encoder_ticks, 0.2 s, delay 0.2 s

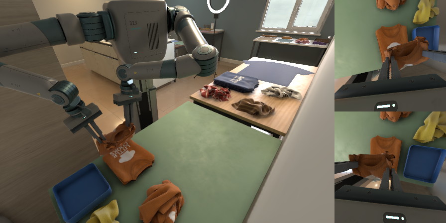R joints 87 83 -122 136 70 -56 40, 338 -364 208, 1 22 -98, 26 -94 -20, 7. L joints 74 -14 -108 113 58 -81 148, 298 -218 207, 12 -18 -98, 26 -94 21, 7. Torso joints 874. Base. Camera 932 -342 699, -72 40 -57, 51 86 -4
3034,2992,665,3595,2842,1410,2506,7,2889,1886,821,3335,2705,1127,3736,7,874,0,0,2048

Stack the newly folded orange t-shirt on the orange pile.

3004,2992,644,3589,2798,1443,2522,8,2822,1888,825,3323,2658,1089,3716,4,874,0,0,2048
